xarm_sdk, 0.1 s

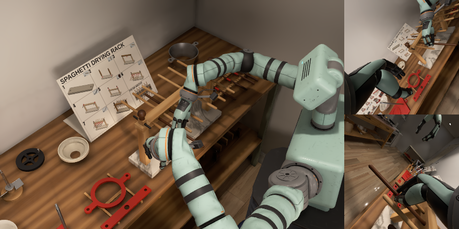R 479 86 247, -2 11 -99, 18 98 11, 5, tips 13 34 105, 18 52 107, 3 51 108. L 440 332 386, 0 0 -100, -87 50 0, 35, tips 12 -16 105, 18 -63 105, 4 -63 105. Base. Camera 115 905 1250, 30 -63 -72, -90 -44 1
right.set_servo_cartesian([478.7, 86.1, 247.4, 173.8, -2.5, 169.6])
right.set_gripper_position(55)
right.move_thumb(12.5, 33.6, 104.6)
right.move_index(18.5, 52.1, 107.5)
right.move_middle(2.7, 50.7, 107.5)
left.set_servo_cartesian([439.9, 331.6, 385.9, -180.0, -0.2, -119.9])
left.set_gripper_position(365)
left.move_thumb(12.2, -15.6, 104.7)
left.move_index(17.8, -62.7, 105.3)
left.move_middle(3.5, -62.9, 105.2)
base.move(0.0, 0.0, 0.0)

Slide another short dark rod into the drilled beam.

right.set_servo_cartesian([481.6, 85.2, 247.2, 173.7, -2.5, 169.5])
right.set_gripper_position(0)
right.move_thumb(12.2, 42.3, 101.8)
right.move_index(18.9, 47.8, 105.8)
right.move_middle(3.3, 46.2, 105.7)
left.set_servo_cartesian([440.0, 331.7, 385.8, -180.0, -0.3, -119.9])
left.set_gripper_position(363)
left.move_thumb(12.4, -14.8, 104.4)
left.move_index(18.3, -63.4, 105.7)
left.move_middle(2.9, -63.0, 105.8)
base.move(0.0, -0.1, 0.0)
